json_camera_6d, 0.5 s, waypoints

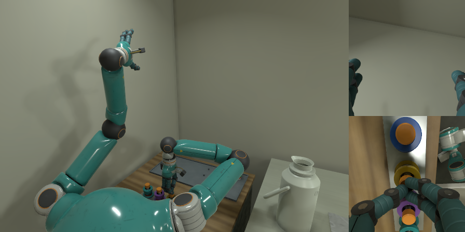R -16 346 1000, 4 94 33, -51 30 -80, 0, tips 0 -7 145, 12 6 146, -12 5 146. L -171 -273 891, 12 -40 91, 18 91 38, 126, tips 0 75 145, 12 -74 147, -12 -74 147. Base. Camera 756, -5 -94 -33
{"right": {"position": [-0.016, 0.346, 1.000], "rotation": [0.857, 0.137, -0.497, -0.514, 0.301, -0.803], "gripper": 0.000, "thumb": [0.000, -0.007, 0.145], "index": [0.012, 0.006, 0.146], "middle": [-0.012, 0.005, 0.146]}, "left": {"position": [-0.171, -0.273, 0.891], "rotation": [0.976, -0.113, -0.185, 0.177, 0.907, 0.381], "gripper": 0.126, "thumb": [0.000, 0.075, 0.145], "index": [0.012, -0.074, 0.147], "middle": [-0.012, -0.074, 0.147]}, "base": [0.000, 0.000, 0.000]}

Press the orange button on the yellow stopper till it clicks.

{"right": {"position": [-0.015, 0.363, 1.007], "rotation": [0.856, 0.135, -0.498, -0.515, 0.298, -0.804], "gripper": 0.000, "thumb": [0.000, 0.002, 0.141], "index": [0.012, -0.002, 0.143], "middle": [-0.012, -0.003, 0.143]}, "left": {"position": [-0.171, -0.273, 0.892], "rotation": [0.976, -0.112, -0.185, 0.176, 0.908, 0.380], "gripper": 0.126, "thumb": [0.000, 0.075, 0.145], "index": [0.012, -0.074, 0.147], "middle": [-0.012, -0.074, 0.147]}, "base": [0.000, 0.000, 0.000]}
